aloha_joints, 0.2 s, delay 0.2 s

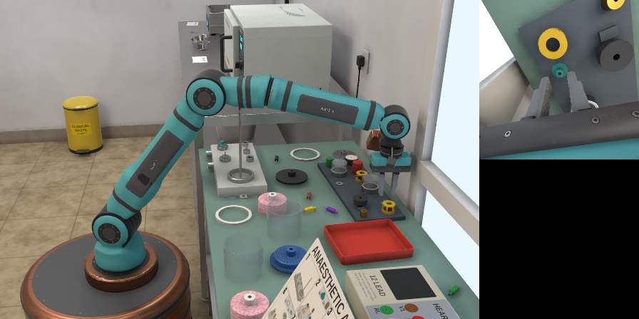R joints 4 30 71 0 78 -100, 951 -59 58, 0 0 -100, -99 -10 0, 25. Base. Camera 685 -1605 849, -11 90 -41, 99 11 -1
[0.066, 0.531, 1.234, 0.000, 1.367, -1.742, 0.23, 0.000, 0.000, 0.000]

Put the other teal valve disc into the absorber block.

[0.067, 0.538, 1.275, 0.000, 1.321, -1.743, 0.23, 0.000, 0.000, 0.000]
